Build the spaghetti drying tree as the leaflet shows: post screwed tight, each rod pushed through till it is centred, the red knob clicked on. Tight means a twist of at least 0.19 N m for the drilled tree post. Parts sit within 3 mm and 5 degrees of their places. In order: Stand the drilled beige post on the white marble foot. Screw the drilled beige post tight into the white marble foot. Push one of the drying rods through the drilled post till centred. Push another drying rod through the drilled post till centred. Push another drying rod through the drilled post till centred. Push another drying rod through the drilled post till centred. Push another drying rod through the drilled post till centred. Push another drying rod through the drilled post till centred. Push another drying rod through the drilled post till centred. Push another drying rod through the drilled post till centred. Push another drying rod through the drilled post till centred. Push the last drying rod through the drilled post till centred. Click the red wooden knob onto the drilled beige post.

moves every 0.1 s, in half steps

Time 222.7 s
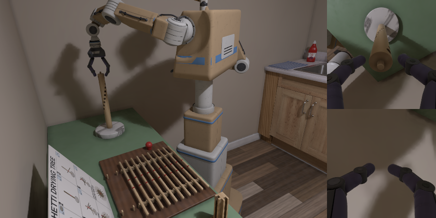C523 R512592645419544540451489413019t500482646i500517646e623577598 L405568550500600500400500501049t500533645i500467647e445490513

L504498499498392501500e502504508
L504498499500390500500e501500504
L504498499500390500500
L503496497500390500500e501502504
L503498497500390500500
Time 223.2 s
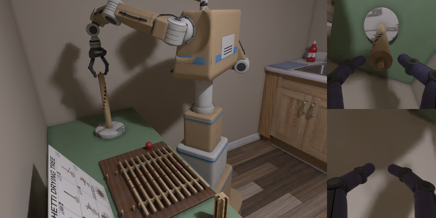C523 R512592645419544540451489413019t500482646i500517646e623577598 L405568550500600500444500417049t500533645i500467647e445490513

L504498499500388500500e501500504
L504498499500390500500e502500506
L504496499500390500500e502500506
L503498497500390500500e501502504
L501498497500390500500e501502504
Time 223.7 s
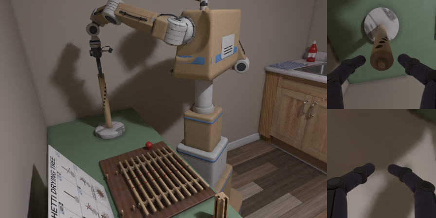C523 R512592645419544540451489413019t500482646i500517646e623576598 L405568550500600500540500408049t500533645i500467647e445490513

L503498497500390500500e501500504
L504498499501396502500
L503498497501432502500
L503498497500474500500
hold
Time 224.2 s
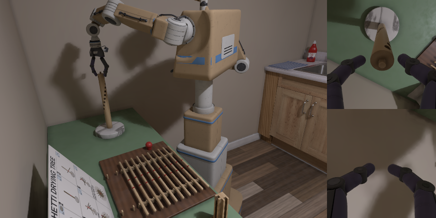C523 R512592645419544540451489413019t500482646i500517646e623576598 L405568550500600500589500455049t500533645i500467647e445491513

hold
Lt500496501i500506500
hold
Lt500496501
Lt500495500i500506500
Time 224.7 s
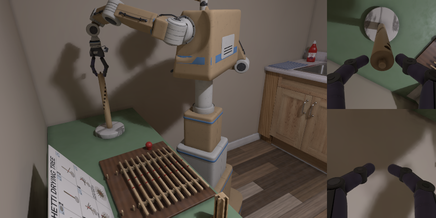C523 R512592645419544540451489413019t500482646i500517646e623576598 L405568550500600500589500455040t500529646i500473647e445491513

Lt500494500i500506500
Lt500494500i500506500
Lt500499500i500506500
Lt500494498i500509497
Lt500484494i500523491
Lt500474489i500535482
L503496497500508500500t500473488i500536481
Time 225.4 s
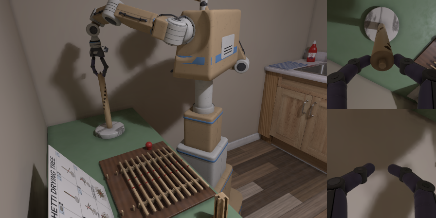C523 R512592645419544540451489413019t500482646i500517646e623576598 L405569550500600500589500455029t500524646i500478647e445491513

L504496499500544500500t500473489i500537481
L502496499500584500500e508482499
L502496499500608500500
L504496499500612500500
L504496499500612500500e502498499
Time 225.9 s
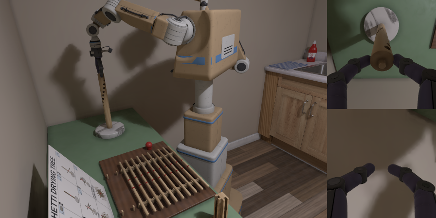C523 R512592645419544540451489413019t500482646i500517646e623577598 L405569550500600500539500408029t500524646i500479646e446487513

L504496499500612500500e499506503
L504496499500612500500
L504496499500610500500e501502504
L503496497500610500500e499508504
L503496497500610500500
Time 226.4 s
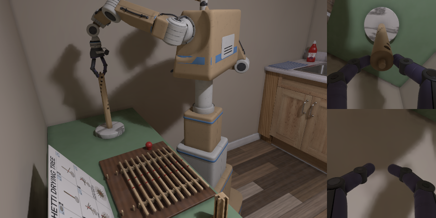C523 R512592645419544540451489413019t500482646i500517646e623576598 L405569550500600500443500418029t500523646i500478646e446487513

L504496499500614500500e501502504
L505498496500612500500
L503498497500612500500e501502504
L503496497500610500500e500506506
L503496497500614500500e499506504
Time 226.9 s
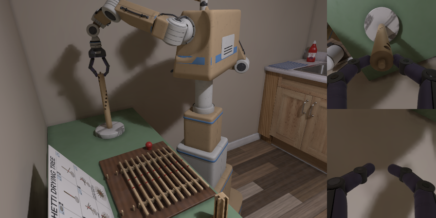C523 R512592645419544540451489413019t500482646i500517646e623577598 L406569550500600500400500505029t500523646i500478646e446487513

L503498497500614500500e501502502
L503498497500612500500e501504502
L503498497500608500500e501504502
L503498497500594500500
L503498497500582500500e501502502
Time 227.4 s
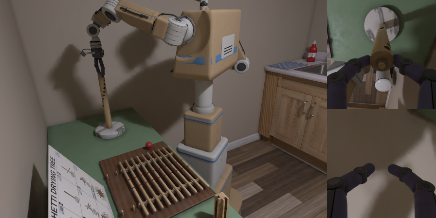C523 R512592645419544540451489413019t500482646i500517646e623576598 L406569550500600500441500581029t500523646i500478646e446487512

L501498497500564500500
L501498497500552500500
L501496497501542502500e499504504
L501498497501532502500
L501498497500524500500
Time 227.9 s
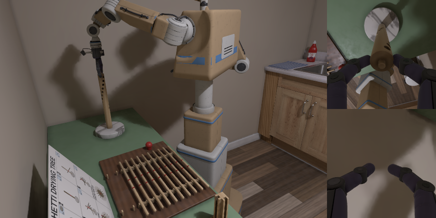C523 R512592645419544540451489413019t500482646i500517646e623577598 L406569550500600500491500600029t500523646i500478646e446487512

L501496497500520500500
L501498497500520500500
L501498497500520500500e499506503
L501496497500520500500
L501498497500518500500
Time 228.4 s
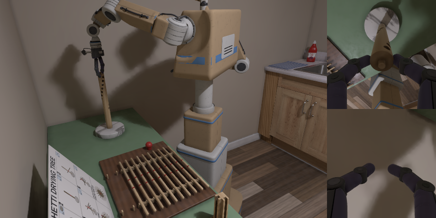C523 R512592645419544540451489413019t500482646i500517646e623576598 L405569550500600500509500600029t500524646i500478646e446487512

L501498497500520500500
L501496497500520500500
L501498497500514500500
L501498497500510500500
L501496497500508500500
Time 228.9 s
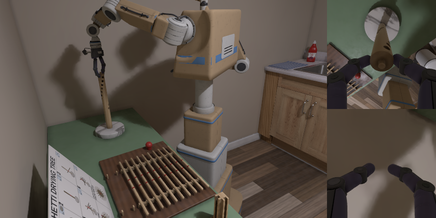C523 R512592645419544540451489413019t500482646i500517646e623576598 L405569550500600499522501598029t500524646i500478646e446487513

L501498497500500500500
hold
hold
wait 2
L501498497500502500500
L503498497500512500500
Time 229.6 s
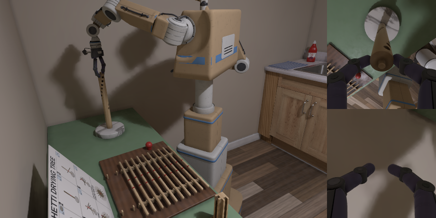C523 R512592645419544540451489413019t500482646i500517646e623576598 L405569550501600499522501598029t500524646i500478646e446487513

L503498497500522500500e499506503
L501498497500520500500
hold
hold
Lt500480492i500529487
Lt500493498i500511497
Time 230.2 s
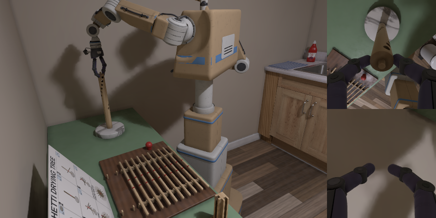C523 R512592645419544540451489413019t500482646i500517646e623576598 L405569550501600499532501595030t500524646i500478647e446487513

Lt500501500i500499500
Lt500503500i500497500
Lt500505500i500495500
Lt500509500i500490500
hold
Lt500503500i500495500
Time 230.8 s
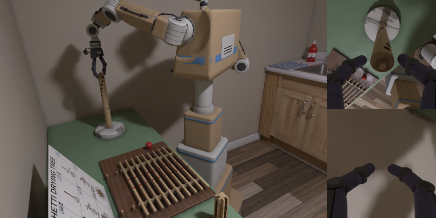C523 R512592645419544540451489413019t500482646i500517646e623576598 L405569550501600499533501595049t500534646i500468647e446487513

L504494499
L504474499
L505454496
L517452488
L531462479
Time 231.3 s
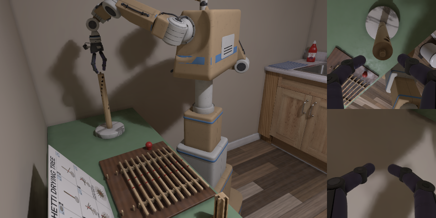C523 R512592645419544540451489413019t500482646i500517646e623576598 L407561548500600499533501595049t500533646i500468647e448483512

L548476467
L558486460
L541492472
hold
L504498499
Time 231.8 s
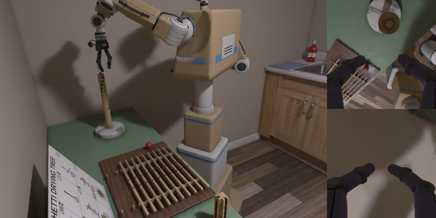C523 R512592645419544540451489413019t500482646i500517646e623576598 L416559543500600499533500594049t500533646i500468647e447477499

L503498501500500500500
hold
L503498497
hold
L504502501
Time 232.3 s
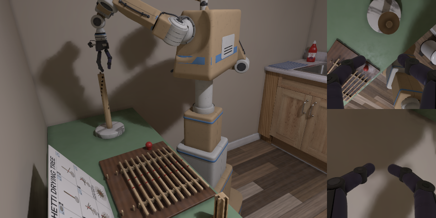C523 R512592645419544540451489413019t500482646i500517646e623576598 L416559543500600500533500595049t500533646i500468647e447477498

L509508508503502497500
L515520514504506494500
L522534522508510493500
L531544530511512490500e480538496
L540552538517514488500e476548491
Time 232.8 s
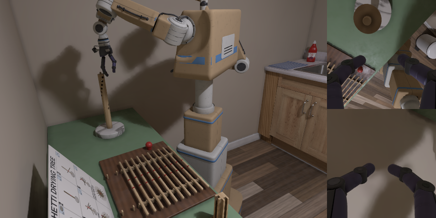C523 R512592645419544540451489413019t500482646i500517646e623576598 L421567549507600506539492592049t500533646i500468647e444482498

L548558545520514485500e476556491
L557562551524514484500e475566487
L565560557530512482500e475572483
L570554561536510480500e477580476
L575546564539506479500e482584470
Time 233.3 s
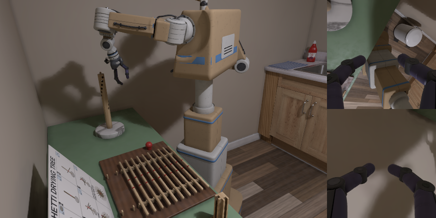C523 R512592645419544540451489413019t500482646i500517646e623576598 L435582563522594525546467583049t500533646i500468647e438499495

L575536564543502478500e486592463
L571522563546494479500e492596456
L562506560548488480500e498596450
L547488554550480480500e508594441
L527478544550472480500e518594431
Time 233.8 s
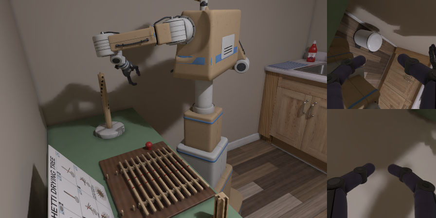C523 R512592645419544540451489413019t500482646i500517646e623577598 L453586581534569564529428562049t500533646i500468647e437523484

L504466530549464482500e526588426
L482458514548458485500e535580419
L464450499544452486500e541572419
L464442493542452486500e546564428
L482426497543450484500e550564442
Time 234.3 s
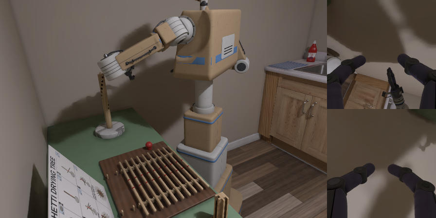C523 R512592645419544540451489413019t500482646i500517646e623576598 L446573584509535593499406535049t500533646i500468647e445542465

L503408501546448473500e554568459
L508406499545448458500e558576477
L504428492540450443500e566584491
L502460487534454430500e579592504
L505494482529462427500e593592508
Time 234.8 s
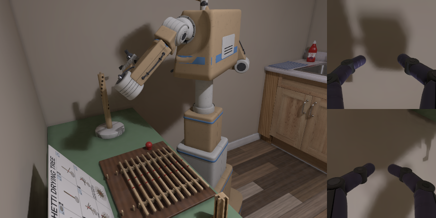C523 R512592645419544540451489413019t500482646i500517646e622576598 L446556583475508597449414494049t500533646i500468647e461561459

L507516475525466427500e605588506
L501530464523466427500e614576503
L491540452520466432500e620560499
L486548444517464436500e621546496
L485554435514462441500e619532497
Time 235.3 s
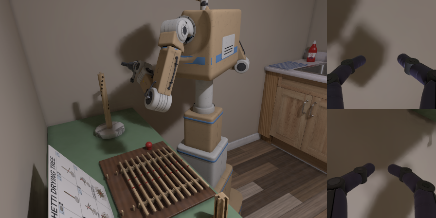C523 R512592645419544540451489413019t500482646i500517646e622576598 L443566571453513587416462460049t500533646i500468647e489578459

L487560428509460444500e615522496
L490562423507462449500e610510496
L494560424505464456500e600502497
L498558423504466461500e592496498
L502552428502468466500e580492499
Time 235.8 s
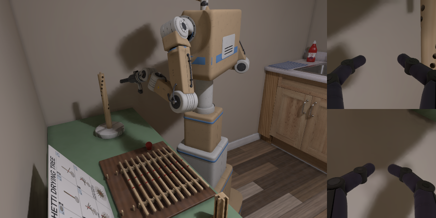C523 R512592645419544540451489413019t500482646i500517646e622577598 L441582551437532570425499433049t500533646i500468647e515580456

L504544436501472470500e568490501
L505536446501476477500e556490503
L505528456499482484500e543492503
L504520467498486488500e532492502
L502512480500492494500e520496502
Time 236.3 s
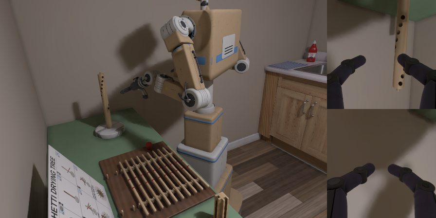C523 R512592645419544540451489413019t500482646i500517646e622576598 L442591538432543559439510422049t500533646i500468647e528577456

L501504491e509500503
Le503502503
hold
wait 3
L501498502
hold
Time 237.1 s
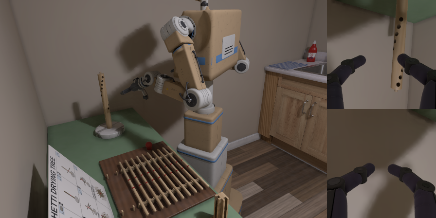C523 R512592645419544540451489413019t500482646i500517646e622577598 L442591538432543559439511421049t500533646i500468647e529577456

L500498500
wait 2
L500498500
R496498495500498500500
R482498485501492502500
R464496467503486503500e488506521
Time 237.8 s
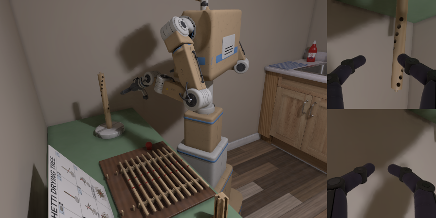C523 R510592643417543537455489411019t500482646i500517646e622577599 L442591538432543559439511421049t500533646i500468647e529577456

R446496450504478505500e480510534
R433496431506468506500e473514547 L500498500499500498500
R427498410510460505500e466514557
R427502393515454506500e462512569
R436512380518450505500e458508579
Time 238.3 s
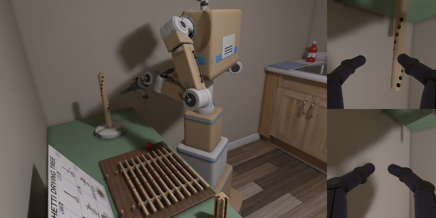C523 R491592620408536512486496401019t500482646i500517646e614581610 L442591538432544559439511421049t500533646i500468647e529577456

R451526375523446501500e454502586
R472540376528442497500e452492591
R495560388534442493500e453484595
R518580408537444490500e455478595
R537594438541448489500e459470589
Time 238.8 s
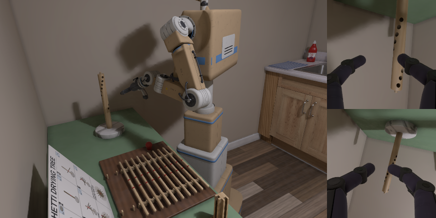C523 R488607591412543479534524409019t500482646i500517646e602579631 L442591538432544559439511421049t500533646i500468647e529577456

R552602466542452486500e464464583
R563606494541456484500e468458578
R569602519539462485500e474458569
R569592538537470486500e480458561
R564576549531476486500e484462549
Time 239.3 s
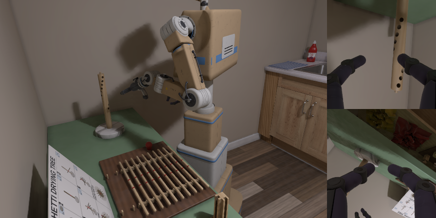C523 R505634594428562470564546438019t500482646i500517646e594569650 L442591538432544559439511421049t500533646i500468647e529577456

R557562551527480487500e490466539
R544546545522484491500e492474528
R531530532515490493500e495482518
R518514515507496496500e497490509
hold
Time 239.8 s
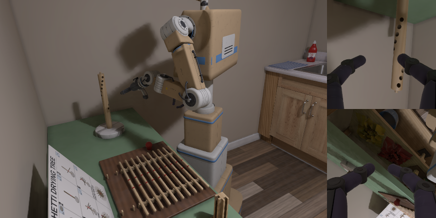C523 R514643603434570473573549452019t500482646i500517646e593563656 L442591538432544559439511421049t500533646i500468647e529577456

R502498499
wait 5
R499496498
hold
hold
R501498497
hold
B499501503
